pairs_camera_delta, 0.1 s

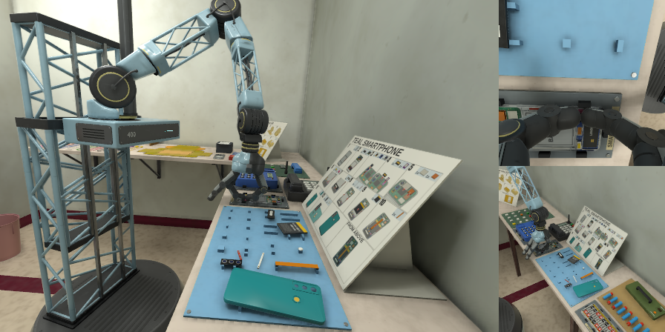R -16 120 829, -10 97 22, -99 -11 2, 0, tips 0 -14 158, 30 117 163, 0 9 159, -30 114 166. Camera 314, 6 -97 -22

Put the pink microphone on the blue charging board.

position x=+0 y=-4 z=-2 grip=+1 thumb thumb_x=+0 thumb_y=+2 thumb_z=-1 index index_x=+0 index_y=-1 index_z=+1 middle middle_x=+0 middle_y=+0 middle_z=+0 ring ring_x=+0 ring_y=+5 ring_z=-4
